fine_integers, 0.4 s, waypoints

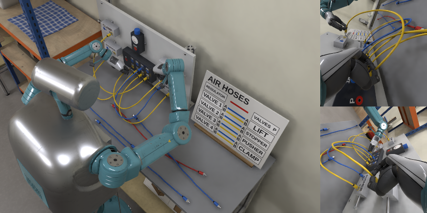R 577 18 253, 25 0 -97, 8 100 2, 0, tips 18 36 106, 19 54 108, 7 45 63. L 578 307 106, 44 -12 -89, -9 98 -17, 0, tips 17 -36 107, 19 -51 109, 7 -45 63. Base. Camera -190 -714 1337, 46 45 -77, 70 -72 0
57664,1842,25284,1224,28888,191,0,1759,3648,10639,1880,5350,10844,666,4482,6289,57752,30687,10584,-1671,26836,-2020,0,1719,-3572,10651,1895,-5135,10867,670,-4460,6314,0,0,0

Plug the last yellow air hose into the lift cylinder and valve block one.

58501,2120,25263,1225,28892,196,0,1862,4171,10355,1938,4833,10549,665,4491,6291,58457,30771,10232,-1760,26782,-1994,0,1798,-4163,10430,1997,-4498,10445,663,-4463,6387,3,-54,-3
